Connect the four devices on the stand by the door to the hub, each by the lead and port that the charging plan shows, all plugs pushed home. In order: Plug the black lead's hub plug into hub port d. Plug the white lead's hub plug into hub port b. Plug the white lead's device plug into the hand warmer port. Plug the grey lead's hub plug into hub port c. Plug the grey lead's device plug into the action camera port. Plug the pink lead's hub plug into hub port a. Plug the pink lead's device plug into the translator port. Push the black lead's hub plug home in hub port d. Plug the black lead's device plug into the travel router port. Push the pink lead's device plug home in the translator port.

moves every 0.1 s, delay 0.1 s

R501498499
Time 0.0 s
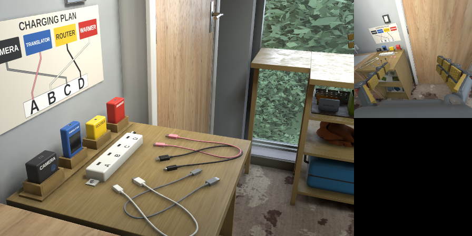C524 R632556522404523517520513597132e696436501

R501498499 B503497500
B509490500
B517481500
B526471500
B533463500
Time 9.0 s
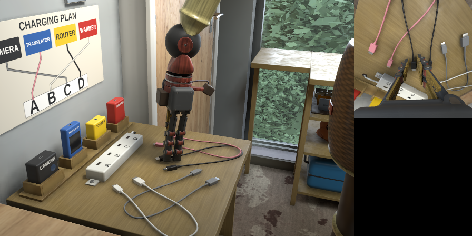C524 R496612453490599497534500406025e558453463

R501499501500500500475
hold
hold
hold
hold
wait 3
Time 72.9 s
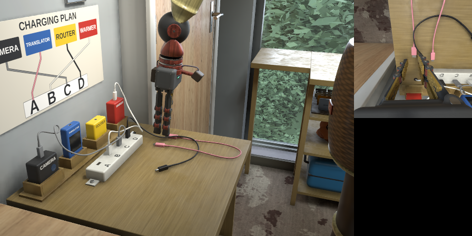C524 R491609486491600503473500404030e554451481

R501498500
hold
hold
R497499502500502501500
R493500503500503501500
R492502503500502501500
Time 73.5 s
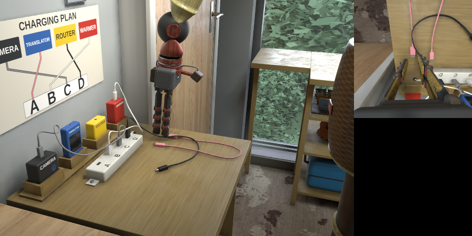C524 R490609485490599503471500404030e554451481

R494503503
R498504502
R501504500
R506502498
R511500497
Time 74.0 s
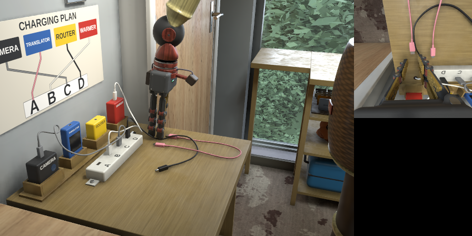C524 R487612486490599503470500405030e552454481

R516501496
R519501496
R521501495
R521501495
R520501495
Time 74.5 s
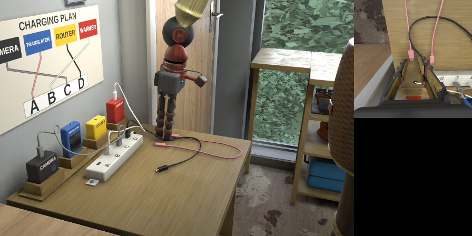C524 R493612484489599503470499405030e554451480

R518501496
R515502497
R511502498
R508502499
R507503500500500499470
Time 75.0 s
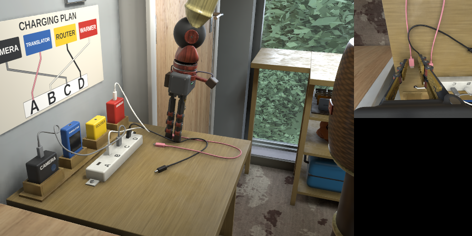C524 R500612482489599503469499405030e556449479

R506503500
hold
hold
hold
hold
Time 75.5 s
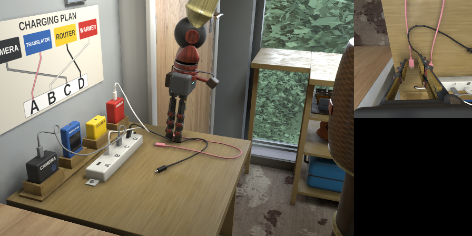C524 R500612482488599503469499405030e556449479

hold
hold
hold
hold
hold
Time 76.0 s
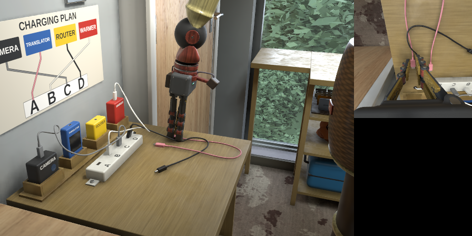C524 R500612481489599502469499405015e556449479

hold
R505493503504491499500
R505483504507483500500
R503474503509476501500
R502470503510472501500
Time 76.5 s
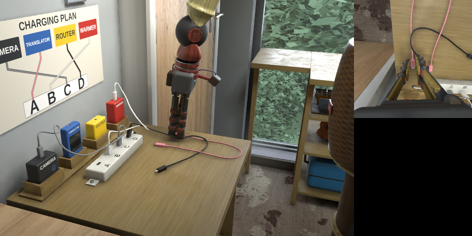C524 R501609482488599506481503402015e558446478

R500469502511469501500
R499469501512469501500
R497469499512469501500
R496471495513469501500
R493475490513469501500
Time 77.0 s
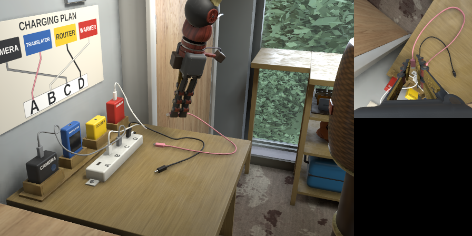C524 R500594483480597516536523410015e567435474

R491479485513469500500
R488484481513469500500
R486490479513470501500
R485495478514470501500
R485497476514470501500
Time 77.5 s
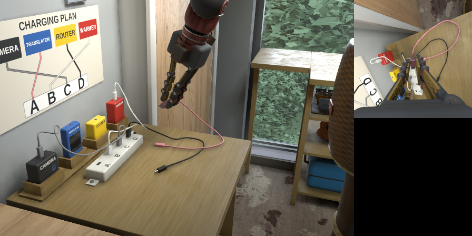C524 R494584474467591524578540452015e572431466

R486499475515470502500
R486500475515470503500
R485502475516471503500
R485503476517472504500
R485505476518472504500
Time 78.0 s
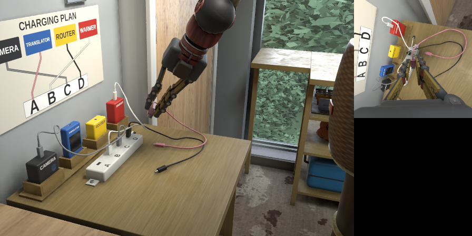C524 R485585461451583526587547513015e573438457

R485505475519473505500
R485505475520474507500
R486506476521475508500
R486508476523477509500
R486508476524479511500
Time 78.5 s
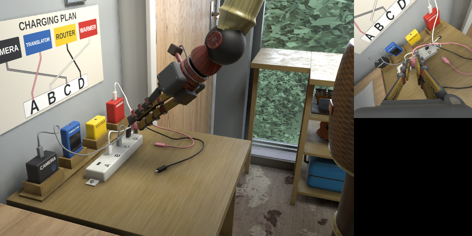C524 R476589447431568525562538568015e572449448

R486509477525483514500
R487510478525486516500
R488513479525491519500
R489514482523495520500
R494514489517500518500
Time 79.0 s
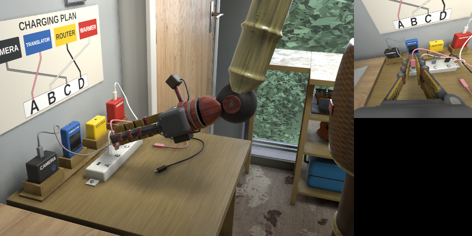C524 R468595434410536527532510594015e568473435

R498513495510503515500
R499511501505503509500
R497508504
R494504505
R493502505
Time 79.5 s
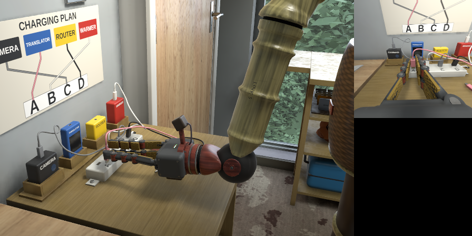C524 R465602430406511533533499594015e566497429

R493500504
R495499503
R497499502
R499498502
hold
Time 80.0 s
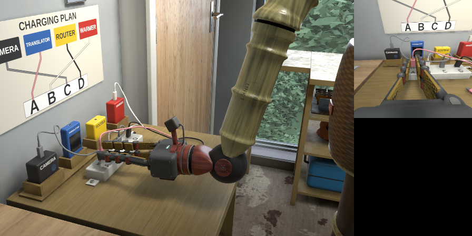C524 R461603432406511533533499594015e564499430

hold
R501498501
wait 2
R500498501500500499500
R498497501499501498500
R497497501499502498500
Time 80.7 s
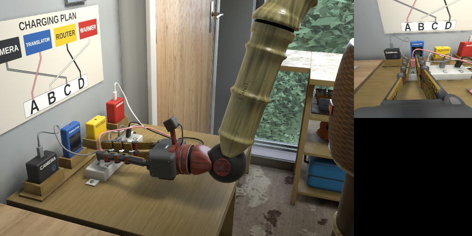C524 R460603432406512533533499594015e564499430

R498500500
R500503500
R502503501500500499500
R502503501
R502504501
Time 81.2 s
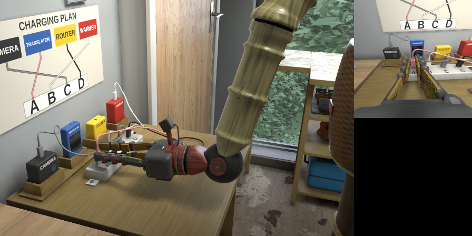C524 R459604432407514534535499594015e564499430

R502506501499500498500
R501498501500500499500
hold
hold
R502497501
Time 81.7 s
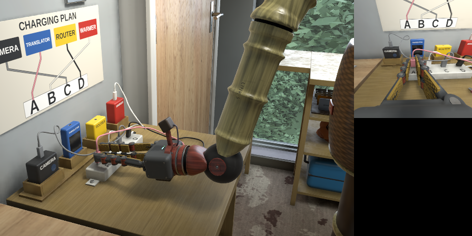C524 R459605432407514535535498594015e564499430

hold
hold
R502498501499500499500
R502498501499500499510
R503498501500500500509
hold
